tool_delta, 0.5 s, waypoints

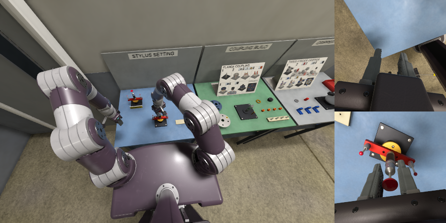R -61 779 440, 1 100 0, -76 1 -65, 30. L -340 713 329, 0 100 1, 88 0 -47, 34. Base. Camera 1794, 0 86 50, 100 0 0

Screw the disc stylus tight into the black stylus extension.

R500500500500501375500 L500500500 B500500500
